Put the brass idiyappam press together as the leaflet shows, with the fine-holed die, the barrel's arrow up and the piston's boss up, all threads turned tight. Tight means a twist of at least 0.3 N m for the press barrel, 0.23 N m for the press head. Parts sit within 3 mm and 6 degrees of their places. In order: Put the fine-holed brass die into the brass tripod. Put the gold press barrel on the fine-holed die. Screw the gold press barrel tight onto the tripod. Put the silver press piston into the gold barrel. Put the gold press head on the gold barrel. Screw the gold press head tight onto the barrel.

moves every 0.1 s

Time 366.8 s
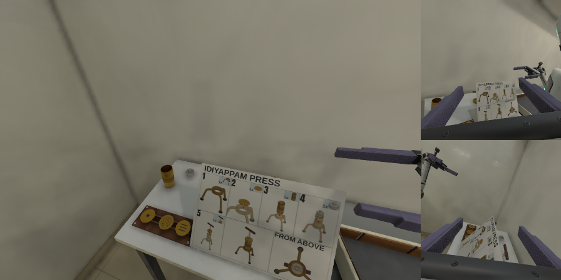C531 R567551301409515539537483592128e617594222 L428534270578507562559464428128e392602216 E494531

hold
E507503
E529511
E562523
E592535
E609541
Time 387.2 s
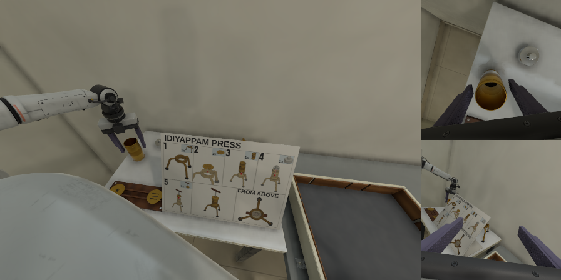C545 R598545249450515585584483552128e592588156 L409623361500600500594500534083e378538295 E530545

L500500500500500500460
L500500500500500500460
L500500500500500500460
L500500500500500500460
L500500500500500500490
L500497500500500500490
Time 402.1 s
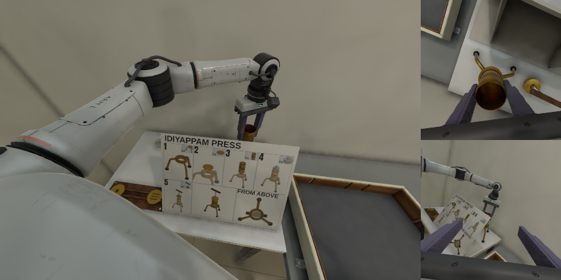C545 R598546249450515585584483552128e591589156 L537599355500600500407500463058e467533329 E530545

L499500501500555500500
L499500501500555500500
L500500501500555500500
L500500501500555500500
L500500501500551500512
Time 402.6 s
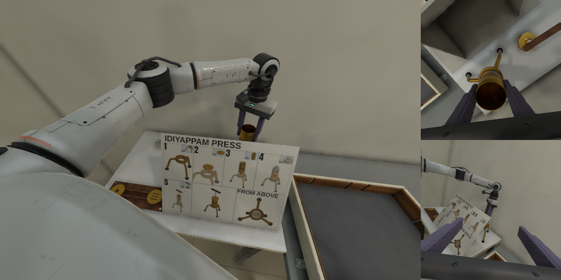C545 R598545249450515585584483552128e592589156 L537599355500600500428500569058e467533329 E530545

L500500501500531500500
L500500500500509500500
L500500500500501500500
L500500500500497500500
L500500500500478500500
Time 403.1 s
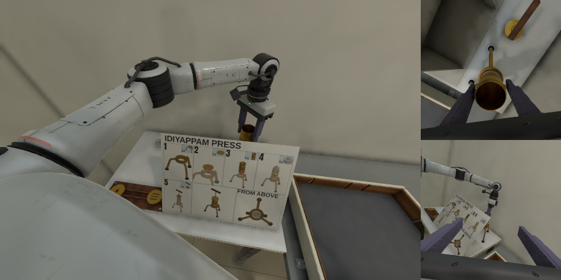C545 R598545249450515585584483552128e592589156 L537599355500600500449500586070e466534329 E530545

L500500500500457500500e501497500
L500500500500447500500
L500500500500445499500
L500500499500445499500
L500500500500445500500
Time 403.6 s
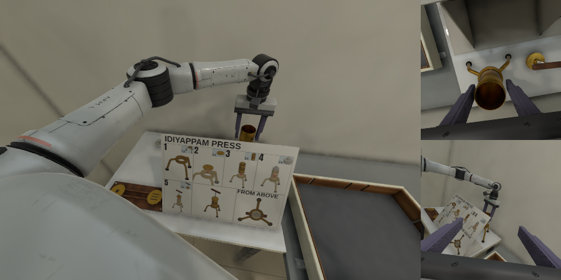C545 R598546249450515585584483552128e591589156 L537600355500600501402500519070e466533329 E530545

L501500500499445500500
L501500500499445500500
L500500500500445500500e498496499
L500500499500445500500
L500499500500445500500
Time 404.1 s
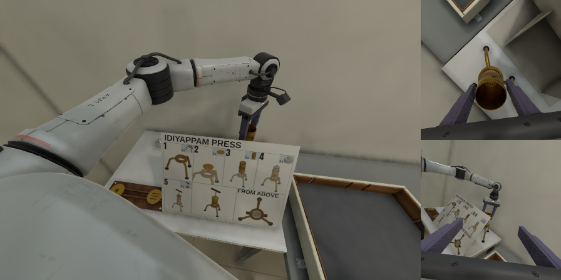C545 R597545249449515585583483552128e592588156 L537599355500600500442500418070e467531329 E530545

L500500500500445500500
L499501500500445500500
L499500500500445500500
L500500500500445500500
L500500500500445500500
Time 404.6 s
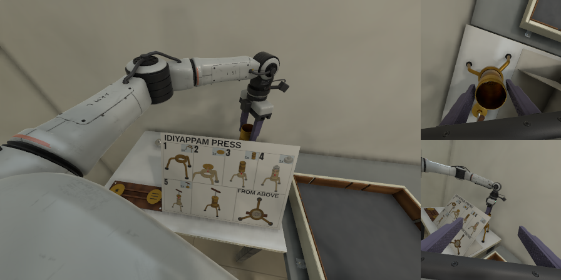C545 R598545249450515585583483552128e592588156 L537599355500600500541500409070e467531329 E530545

L500500500500445500500
L500500500501446500500
L500500500501446500500
L501500500500445500500
L500500500500445499500
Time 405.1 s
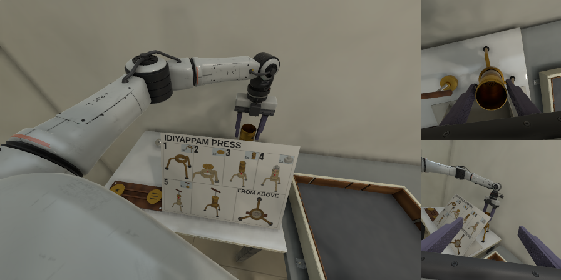C545 R598545249450515585584483552128e592588156 L537599355500600500599500489070e467530329 E530545

L500500500500445500500
L500499500500445500500
L500500500500445500500e500494499
L500500500500445500500
L500500500500445500500
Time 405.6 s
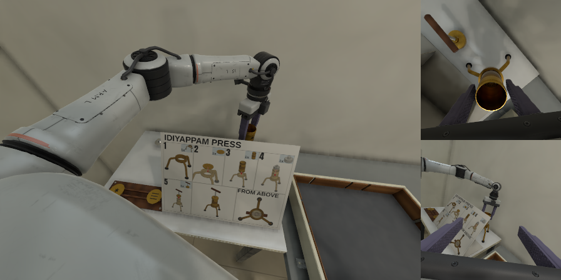C545 R597545249450515585584483552128e592588156 L537599355500600501568500573070e466528329 E530545

L500500500500445500500
L500500500500449500500
L500500500500468500500
hold
hold
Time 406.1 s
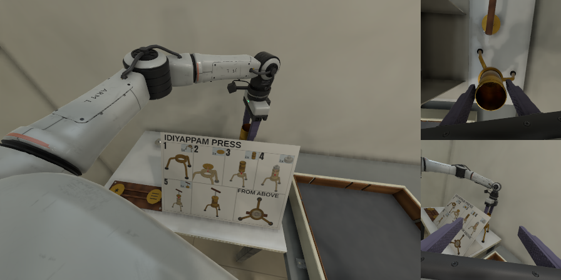C545 R598545249450515585584483552128e592588156 L537599355500600501494499600070e467527329 E530545

L500500500500500500460
L500500500500500500460
L500500500500500500460
hold
L500500500500500500460
L500500500500500500490
L500500500500500500490
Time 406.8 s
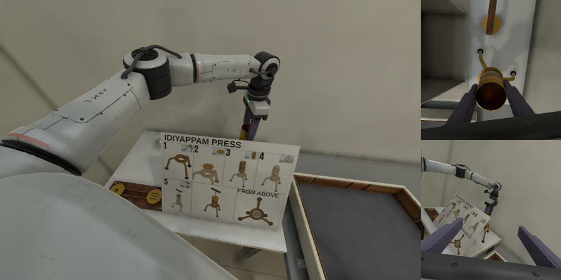C545 R598545249450515585584483552128e592588156 L537598355500600500494500600057e467528329 E530545

L500500500500500500490
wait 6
L500500500500523500500
L500500500500547500500
L500500500500555500500
L500500500500555500500
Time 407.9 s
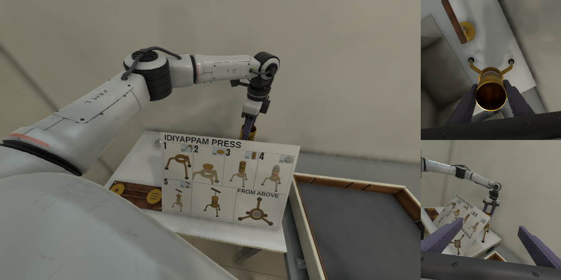C545 R598545249450515585584483552128e592588156 L537599355500600500556500583057e467528329 E530545

L500500500500555500500
L500500500500555500500
L500500499500555500500
L500500499500555500500
L500500499500555500500
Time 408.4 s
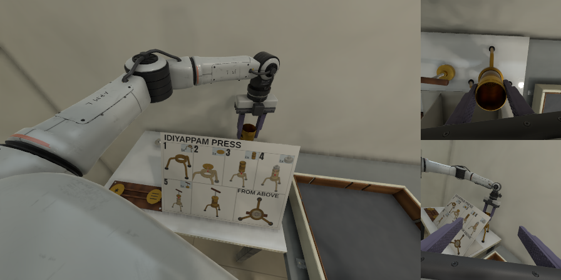C545 R598545249450515585584483552128e592588156 L537599355500600500600500504057e466530329 E530545

L499500499500555500500
L499500499500555500500
L499500500500555500500
L499500500500555500500
L499500500500555500500
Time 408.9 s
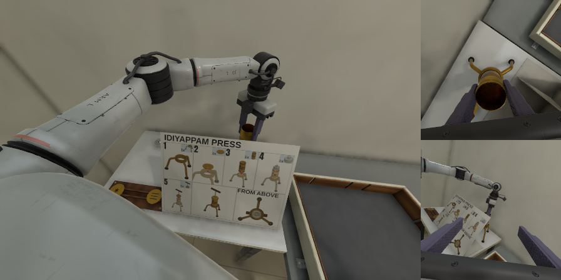C545 R597545249450515585584483552128e592588156 L537599355500600500545500411057e466531329 E530545

L499500500500555500500
L499500500500554500500
L499500500500554500500
L499500500501555500500
L499500501501555500500
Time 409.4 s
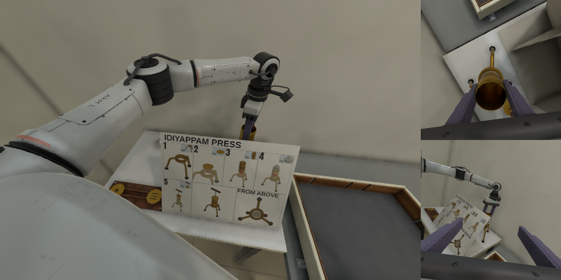C545 R597545249450515585584483552128e592588156 L537599355500600500446500416057e467532329 E530545

L499500501501555500500
L499500501500555500500
L499500501500555500500
L499499501500555500500
L500499501500555500500e498497499
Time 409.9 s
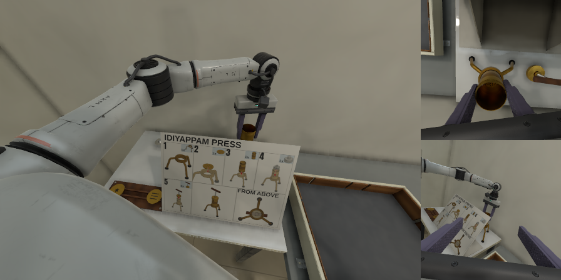C545 R598545249450515585583483552128e592588156 L537599355500600500400500503057e466532329 E530545

L500500501500555500500
L501499501500555500500
L501499501500555500500
L501499500500551500512
L501499500500531500500
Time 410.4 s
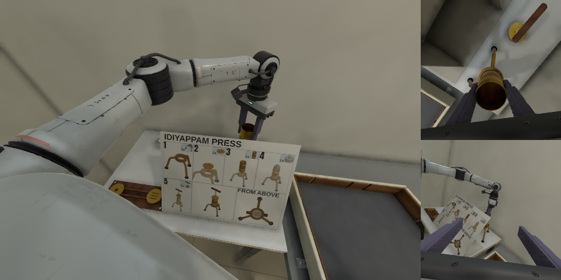C545 R598544249450515585583483552128e593588156 L537598355500600500446500584057e466532329 E530545

hold
L501499500500501500500
L500500500500497500500
L500501500500479500500
L500501500500459500500
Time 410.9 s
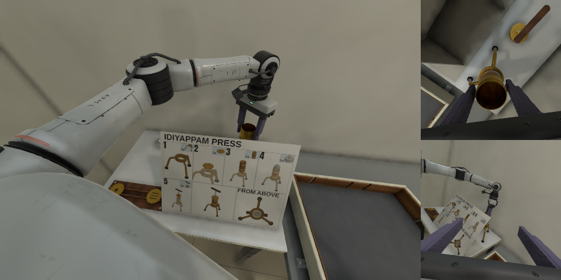C545 R598544249450515585583483552128e593588156 L537598355500600500438500579069e466532329 E530545

L500500500500450500500
L500500500500449500500
L500500500500449500500
L500500500500448500500
L500500500500448500500
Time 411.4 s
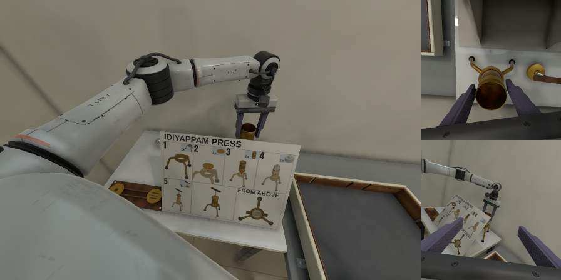C545 R598544249450515585584483552128e593588156 L537598355500600500401500485069e467531329 E530545

L500500499500448500500
L500500499500448499500
L500500500500448499500
L499500501500448500500e500496500
L500500500500449500500
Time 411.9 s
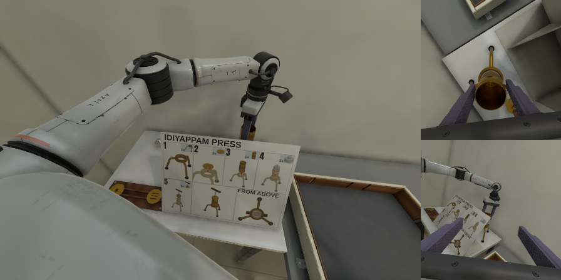C545 R598545249450515585584483552128e592588156 L537599355500600500458500409069e466532329 E530545

L500500500500449500500
L500501500500452500460
L500500500500471500460
L500499500500491499460
L500500500500499499500
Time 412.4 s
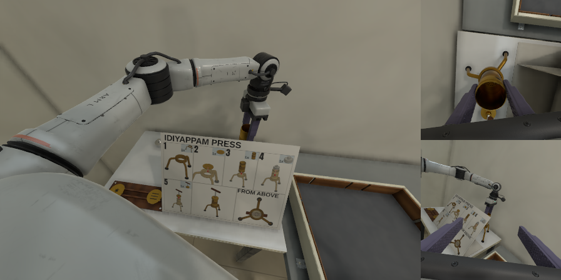C545 R598545249450515585584483552128e592588156 L537599355500600500511500401058e466531329 E530545

L500500500500502500460
L500500499500515500490
L500500499500531500490
L500500499500538500490
L500500499500540500500
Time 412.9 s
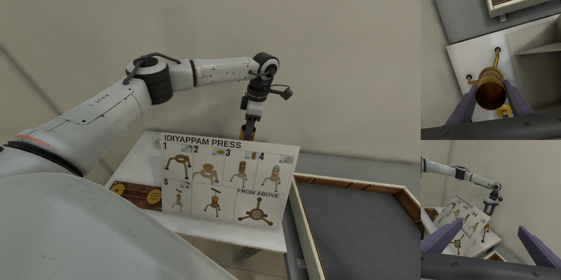C545 R598545249450515585584483552128e592588156 L537599355500600500467500406058e466531329 E530545

L500500499500540500500
L500500499500536500500
L500500499500522500500
L500500500500508500500
hold
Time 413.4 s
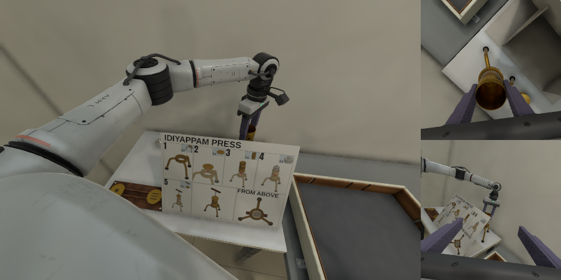C545 R598545249450515585583483552128e592588156 L537599355500600500430500428058e466532329 E530545

hold
L500500499500503500500
L500502499500519500500
L500504500500537500500
L500505500500544500500
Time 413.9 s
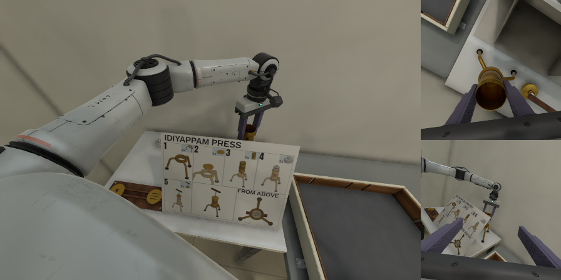C545 R598545249450515585583483552128e592588157 L537599355500600500409500458058e467532329 E530545

L500506500500543500500
L500506500500539500500
L500506500500534500500
L500506500501530500500
L500506500501527500500
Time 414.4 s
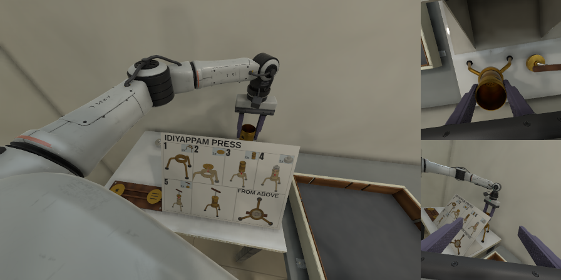C545 R598545249450514585584483552128e592588157 L537599355500600501402500520057e467533329 E530545

L500506500500524500500
L500506499499521500500
L499506499500517500500
L499506499500513500500
hold
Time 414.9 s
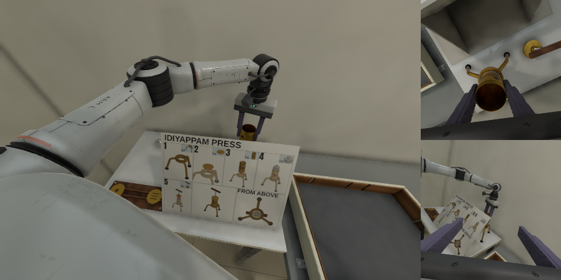C545 R598545249450514585584483552128e592588157 L537600355500600501411500545058e466533329 E530545

L499505500499504500500
hold
hold
L499500500500500500500
L499500500500501500516
hold
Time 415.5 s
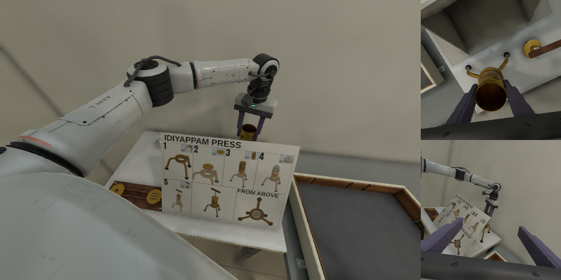C545 R597545249450515585584483552128e592588156 L537600355500600500411500546058e466533329 E530545

hold
hold
L499500500500500500500
L500500500
L500498500
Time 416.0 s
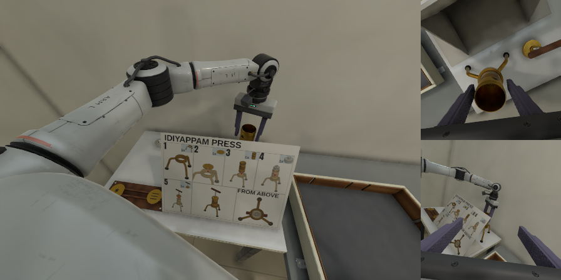C545 R598545249450515585583483552128e592588156 L537600355500600500411500546074e466533329 E530545

L500489500
L500477500
L500461501500495500500
L496453502501488500500
L482468508503479499500
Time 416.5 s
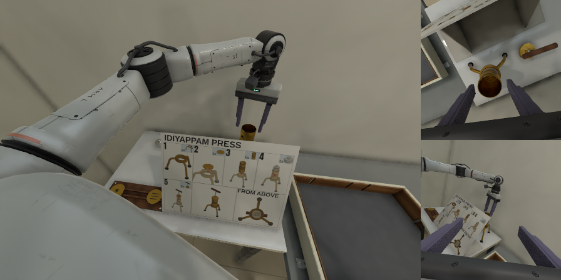C545 R597545249450515585584483552128e592588156 L536584356500600501408500539074e466525329 E530545

L466492515506472497484
L454509521509468496500
L448517523510467495500
L447520523509468494500
L447520523509469492500
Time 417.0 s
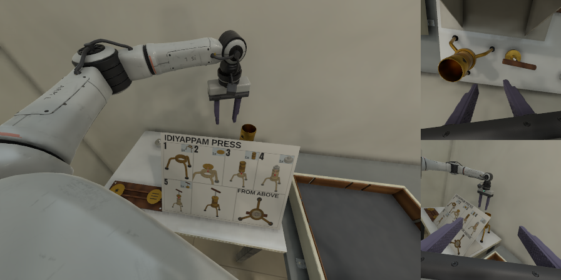C545 R598545249449514585583483552128e592588156 L512588366504598518402507482058e438527332 E530545

L447520523509469491500
L447520522508469490500
L447519520507469490500
L446519517507469490500
L446519514506469489500
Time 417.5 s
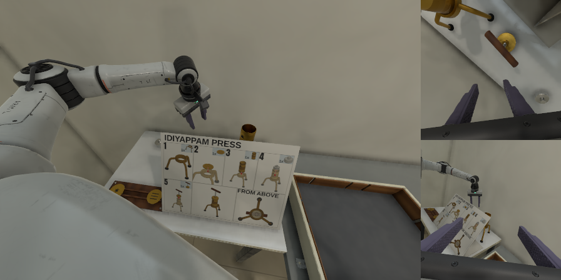C545 R598545249449514585583483552128e592588156 L483598378505593536431530434058e410534324 E530545

L446519511505470488500
L446519508504470489500
L445519505503470489500
L445520502502471489500
L445519499501471489500
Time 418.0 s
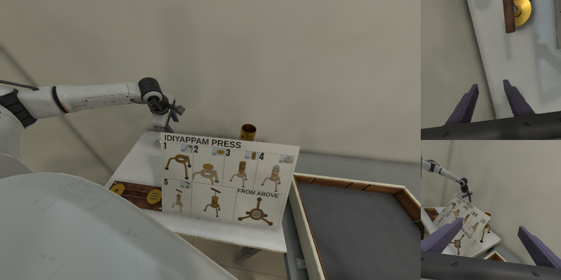C545 R598545249449515585583483552128e592588156 L453609381502589545485545412058e390538310 E530545

L448518496500472491500
L454516494500475493500
L466512495500482495500
L479507497500489497500
L491503498
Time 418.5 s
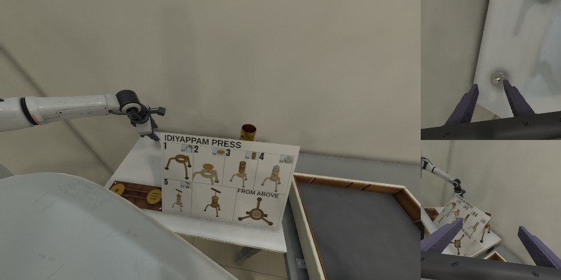C545 R598545249450515585583483552128e592588156 L432616379496589545524545414058e381538299 E530545

L497501499
L500500500500500500500
hold
L500501500499500500488
L500503501496500500500
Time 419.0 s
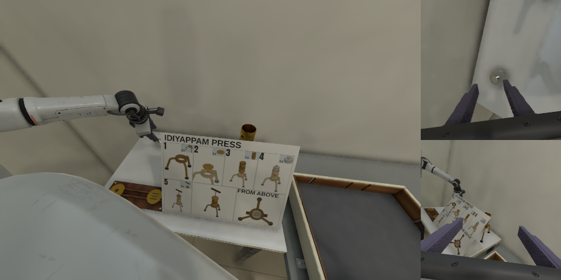C545 R598545249450515585583483552128e592588156 L431617379495590544527543414058e381538299 E530545

L500506503493500499500
L500511505488500499500
L500515506484500498500
L500516506482500498500e522502526
L500517506483500498500e525501526
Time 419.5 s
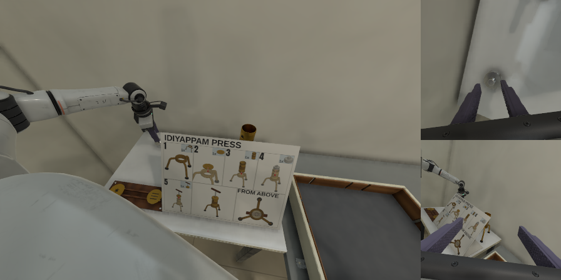C545 R598545249450515585584483552128e592588156 L431623381498598521528521406046e389539308 E530545

L500516505486500499500
L500516502488500499500
L500515501491500499500
L500513501495500499500
L500509500497500500500
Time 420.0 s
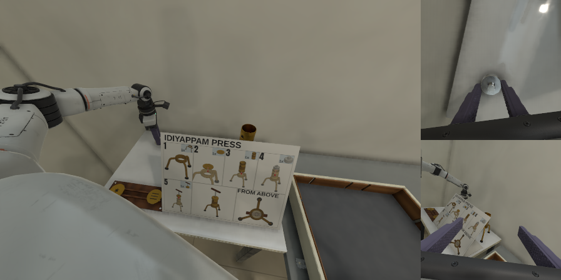C545 R598545249450515585584483552128e592588156 L431632383500600500528500404046e399542317 E530545

L499505500
hold
L500501501500500500500
hold
L500500500
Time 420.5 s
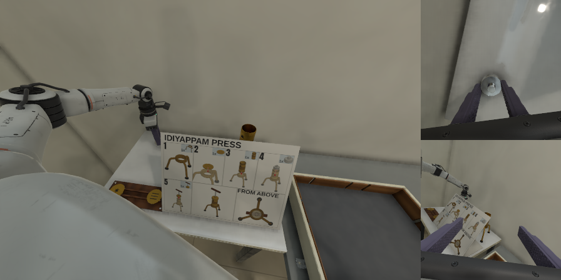C545 R598545249450515585584483552128e592588156 L431633383500600499528499404046e401543318 E530545

L500500500500500500460
L500500500500500500460
L500500500500500500460
hold
L500500500500500500460
L500500500500500500477
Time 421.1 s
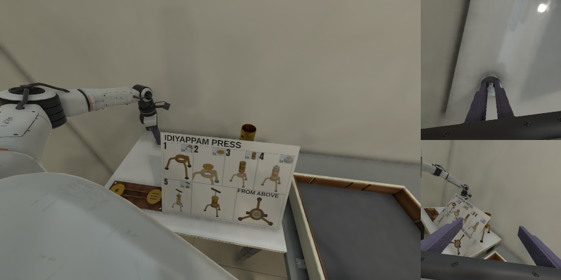C545 R598545249450515585583483552128e592588156 L431633383500600500528499404017e401543318 E530545

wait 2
L500498500
L500489500501499500500
L500476500502499500500
L500459500505497498500
L501446499507494497500
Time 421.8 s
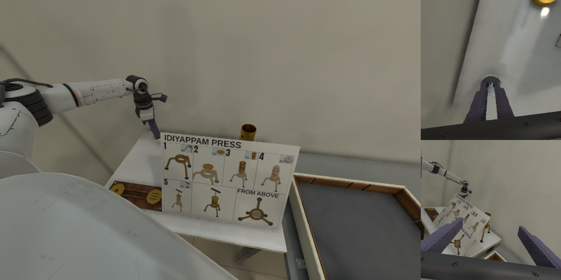C545 R598545249450515585583483552128e592588156 L431620383502600505531505405016e396539315 E530545

L505443497508493497500
L512447495508493496500
L522455491508493496500
L532462487508493496500
L541469484509494496500
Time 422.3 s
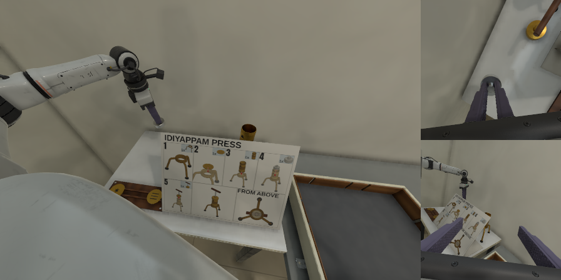C545 R598545249450515585583483552128e592588156 L440596379506598521543516411016e388535308 E530545

L547474481508494495500
L551478479507493495500
L554480479506493495500e514492513
L555482478504494495500
L555484478502494495500
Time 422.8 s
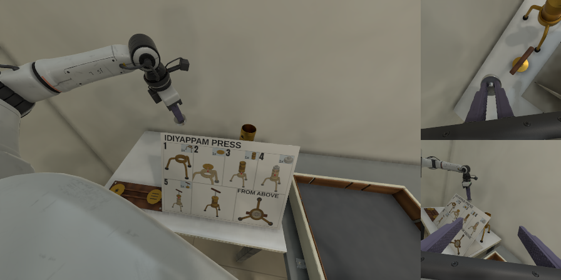C545 R598545249450515585584483552128e592588156 L471583367511593535557523421016e393532313 E530545

L556487477499494495500
L556488477497494495500
L556489477496494495500e542489523
L556491477495494496500e545489521
L557492477494494496500e548488518
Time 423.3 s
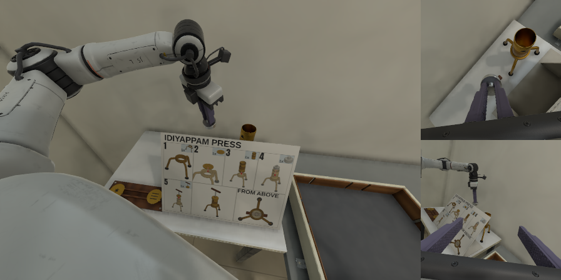C545 R597545249450515585584483552128e592588156 L502577354514594530567513427016e415527326 E530545

L556493477493495496500
L552494479492495497500
L546495481492495497500
L534496486494497498500
L521498491497498498500
